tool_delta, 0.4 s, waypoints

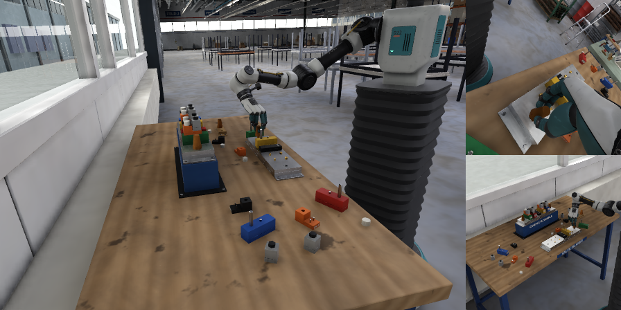R 99 373 1230, 2 100 -2, 62 -3 -79, 14, tips 15 33 124, 24 61 125, 6 63 125, -10 43 56, -22 42 51. Base. Camera 1327, -1 37 93, 100 4 0

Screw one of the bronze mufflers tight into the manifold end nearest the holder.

R500499508500500500486t502520493i499489496m500490496r500500500l501499501 B500500500
